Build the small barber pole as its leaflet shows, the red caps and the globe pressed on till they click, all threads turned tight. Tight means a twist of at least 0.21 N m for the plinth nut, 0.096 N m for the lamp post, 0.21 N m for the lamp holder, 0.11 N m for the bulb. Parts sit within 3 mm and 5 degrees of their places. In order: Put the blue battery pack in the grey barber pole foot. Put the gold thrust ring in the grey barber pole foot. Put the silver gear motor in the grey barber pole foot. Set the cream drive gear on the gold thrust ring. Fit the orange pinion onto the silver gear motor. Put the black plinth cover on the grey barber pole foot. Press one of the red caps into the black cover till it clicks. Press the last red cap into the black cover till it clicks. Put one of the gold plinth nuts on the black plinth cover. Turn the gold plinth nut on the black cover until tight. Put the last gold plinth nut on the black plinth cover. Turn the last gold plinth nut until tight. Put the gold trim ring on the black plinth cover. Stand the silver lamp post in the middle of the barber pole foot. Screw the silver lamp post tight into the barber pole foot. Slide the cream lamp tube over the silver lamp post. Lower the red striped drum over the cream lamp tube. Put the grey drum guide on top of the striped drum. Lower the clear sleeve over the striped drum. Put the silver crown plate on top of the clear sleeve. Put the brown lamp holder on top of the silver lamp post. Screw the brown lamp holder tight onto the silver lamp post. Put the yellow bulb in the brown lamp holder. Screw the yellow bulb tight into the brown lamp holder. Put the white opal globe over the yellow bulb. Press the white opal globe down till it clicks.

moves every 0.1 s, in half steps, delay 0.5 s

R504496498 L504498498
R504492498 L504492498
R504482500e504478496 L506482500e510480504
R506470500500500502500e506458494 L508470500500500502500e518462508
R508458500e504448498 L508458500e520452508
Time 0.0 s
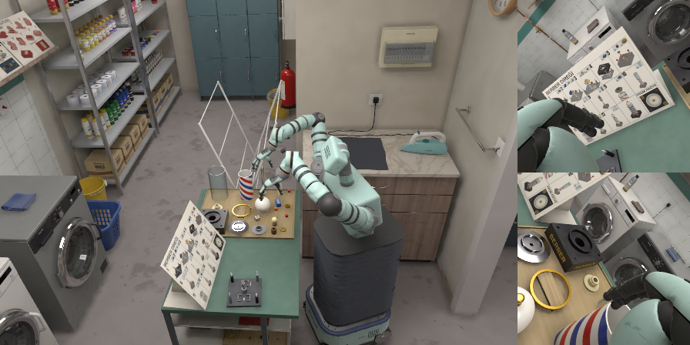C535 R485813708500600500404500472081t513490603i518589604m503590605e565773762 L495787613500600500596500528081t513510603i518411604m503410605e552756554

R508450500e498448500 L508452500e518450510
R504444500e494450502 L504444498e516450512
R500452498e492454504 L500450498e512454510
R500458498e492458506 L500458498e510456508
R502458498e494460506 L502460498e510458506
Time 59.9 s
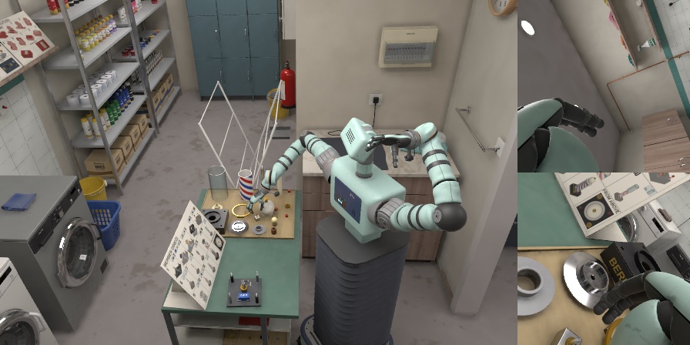C535 R474852666501600500405501469038t513514604i520565605m505565605e546778717 L584679518449521416581544462081t513510603i518411604m503410605e629711480

R500496498500538500500
R500496498502538500500
R500498498502536500500
R500496498500536500500
R500496498500538500500
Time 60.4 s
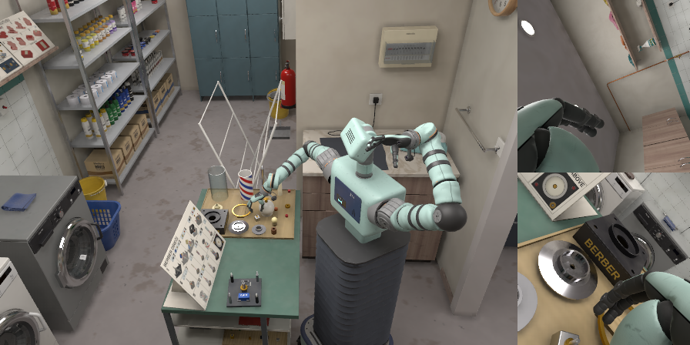C535 R474852665500600500400500504038t513514604i520565605m505565605e550791715 L584679517449521416581544462081t513510603i518411604m503410605e629711480

R500498498502538500500
R500498498502536500500
R500496498500536500500e486536469
R500496500500538500500
R500498500502538498500
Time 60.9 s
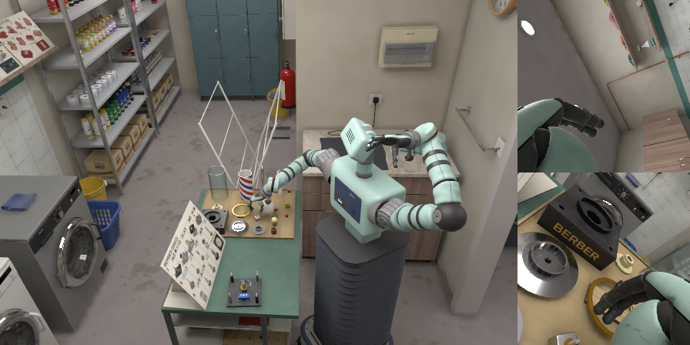C535 R474851665500600500408500539038t513514604i520565605m505565605e549802709 L584679517449521416581544462081t513510603i518411604m503410605e629711480

R500498498502536498500
R500498498500536500500
R502498500500534500500
R502498500502530500500
R500502498502522500500
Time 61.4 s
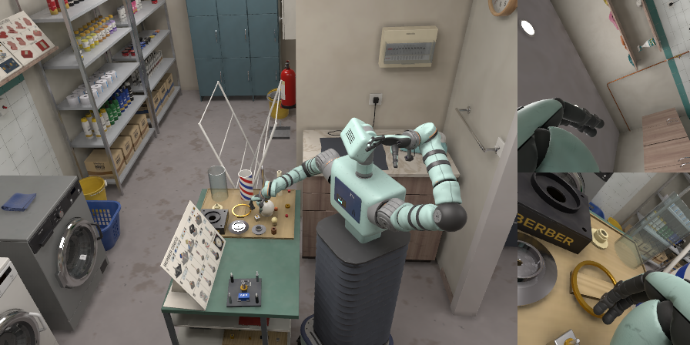C535 R474851665500600500428500569038t513514604i520565605m505565605e546813701 L584679517449521416581544462081t513510603i518411604m503410605e629711480

R500506498502512500500e497512482
hold
hold
hold
R500508502
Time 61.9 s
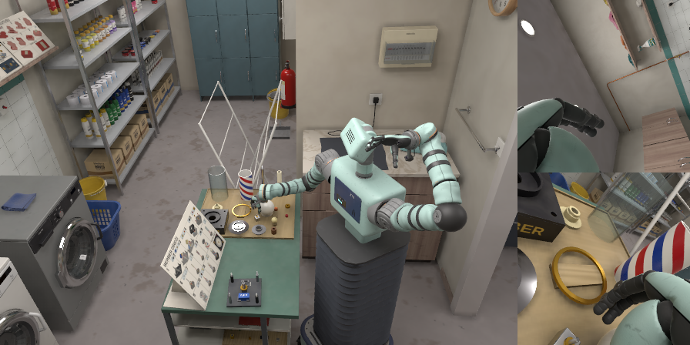C535 R474851665500600500453500588038t513514604i520565605m505565605e545826686 L584679517449521416581544462081t513510603i518411604m503410605e629711480

R500516502498498498500
R500524502
R500530502
R500534500
R502532500
